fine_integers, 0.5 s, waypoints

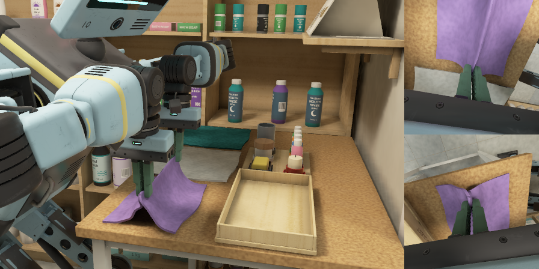R 358 -205 75, -1 7 -100, -100 1 1, 6. L 361 2 76, 0 -9 -100, -100 0 0, 4. Base. Camera 620 -892 397, -20 94 -27, 98 22 2
35755,-20469,7516,-21754,21992,903,589,36128,154,7611,21764,-21694,1025,424,0,0,0

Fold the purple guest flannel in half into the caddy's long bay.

36673,-20413,13191,-21748,22015,1000,725,36946,224,13208,21680,-21851,958,160,-81,-13,4
